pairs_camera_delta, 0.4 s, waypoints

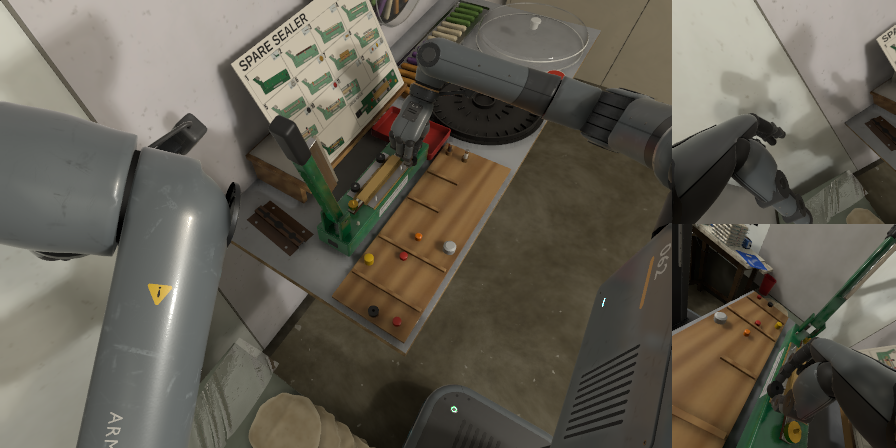R 175 -159 946, 8 55 83, -63 67 -39, 6, tips 16 31 124, 25 62 125, 6 45 65, -14 43 58. L -220 29 419, 7 55 83, 85 41 -34, 96, tips 17 13 122, 29 -106 123, 6 -107 125, -18 -107 121. Base. Camera 1660, -7 -55 -83

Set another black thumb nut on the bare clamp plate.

R: position x=-23 y=+3 z=-2 rotation rx=+0.8 ry=+3.8 rz=+6.0 grip=-6 thumb thumb_x=+2 thumb_y=+6 thumb_z=-1 index index_x=+0 index_y=-7 index_z=-2 middle middle_x=+0 middle_y=+0 middle_z=+0 ring ring_x=+0 ring_y=+0 ring_z=+0 | L: position x=+0 y=+0 z=+0 | base forward=+0 left=+0 turn_left=+0.0
